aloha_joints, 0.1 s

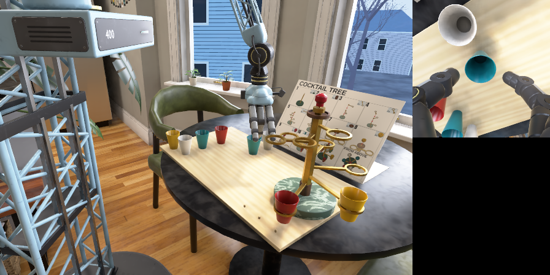R joints -61 63 -24 109 66 23 65, 523 411 121, 0 -1 -100, 18 -98 1, 67, tips 0 -46 176, 30 125 157, 0 44 178, -30 125 157. Torso joints 737. Base. Camera 452 -563 513, -11 91 -41, 99 12 -1
[-1.068, 1.093, -0.427, 1.896, 1.150, 0.408, 1.140, 0.44, 0.000, -0.046, 0.176, 0.030, 0.125, 0.157, 0.000, 0.044, 0.178, -0.030, 0.125, 0.157, 0.737, 0.000, 0.000, 0.000]

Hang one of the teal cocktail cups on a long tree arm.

[-1.046, 1.127, -0.393, 1.876, 1.169, 0.376, 1.120, 0.44, 0.000, -0.046, 0.176, 0.030, 0.124, 0.157, 0.000, 0.044, 0.178, -0.030, 0.125, 0.156, 0.737, 0.000, 0.000, 0.000]
